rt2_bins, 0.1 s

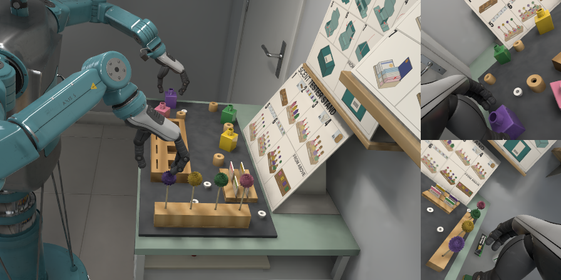R 420 -350 211, 0 1 -100, 99 -15 0, 50, tips 15 15 124, 24 79 125, 6 80 125. L 485 301 75, 0 0 -100, -100 -4 0, 54, tips 16 -13 124, 24 -82 126, 6 -81 125. Base. Camera 375 -1062 715, 17 84 -52, 98 -12 13

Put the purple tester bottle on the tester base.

0 128 128 128 128 128 128 123 128 128 128 128 128 128 128 128 128 128 128 123 128 128 128 134 128 127 128 128 129 128 128 129 128 128 128 128
